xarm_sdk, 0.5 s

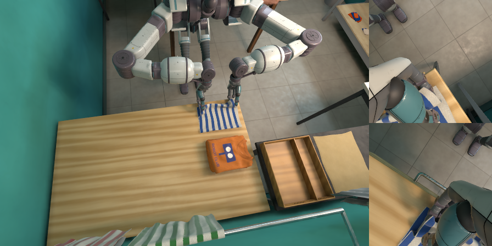R 670 -107 825, 82 -1 -57, -57 0 -82, 23, tips 21 36 153, 30 78 154, 6 80 155. L 671 117 824, 82 0 -57, 57 -1 82, 21, tips 21 -37 153, 30 -80 156, 6 -76 154. Base. Camera 1104 -326 1814, -32 8 -94, 16 99 3
right.set_servo_cartesian([669.9, -107.0, 825.0, -125.1, -0.5, -90.3])
right.set_gripper_position(161)
right.move_thumb(21.3, 36.3, 153.2)
right.move_index(29.8, 78.0, 154.4)
right.move_middle(6.0, 80.5, 154.6)
left.set_servo_cartesian([671.1, 116.9, 824.1, 125.1, -0.3, 89.7])
left.set_gripper_position(149)
left.move_thumb(21.2, -36.7, 153.1)
left.move_index(30.2, -79.5, 155.7)
left.move_middle(5.8, -76.3, 153.7)
base.move(0.0, 0.0, 0.0)

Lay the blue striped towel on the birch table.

right.set_servo_cartesian([653.6, -107.0, 826.0, -125.2, -0.4, -90.3])
right.set_gripper_position(191)
right.move_thumb(21.3, 34.2, 153.0)
right.move_index(29.8, 81.1, 154.4)
right.move_middle(6.0, 81.8, 154.8)
left.set_servo_cartesian([654.5, 116.8, 825.3, 125.1, -0.3, 89.7])
left.set_gripper_position(192)
left.move_thumb(21.2, -34.7, 153.2)
left.move_index(30.2, -81.8, 154.8)
left.move_middle(5.7, -81.8, 153.8)
base.move(0.2, -0.1, 0.0)
